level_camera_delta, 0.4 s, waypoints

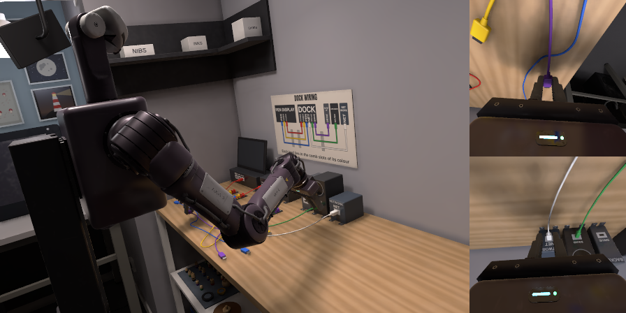R 222 459 1066, 45 86 25, -50 0 87, 21. L -282 504 1323, -23 93 30, -78 0 -62, 17. Base. Camera 554, -3 22 98, 99 15 0

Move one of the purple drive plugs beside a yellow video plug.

R500500500 L559495557500530500483 B500500500
